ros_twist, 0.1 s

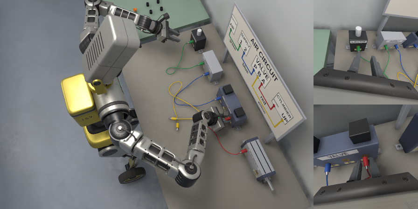R 551 -243 56, 73 -2 -69, -2 -100 0, 24. L 487 255 139, 75 -27 -60, -33 -94 0, 30. Base. Camera 102 -599 1364, 11 39 -91, 94 -35 -4

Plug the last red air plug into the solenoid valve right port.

right_twist: {linear: {x: 0.000, y: 0.000, z: 0.000}, angular: {x: 0.00, y: 0.00, z: 0.00}}
right_gripper: {position: 0.000}
left_twist: {linear: {x: 0.000, y: 0.000, z: 0.000}, angular: {x: 0.00, y: 0.00, z: 0.00}}
left_gripper: {position: 0.030}
cmd_vel: {linear: {x: 0.000, y: 0.000}, angular: {z: 0.00}}
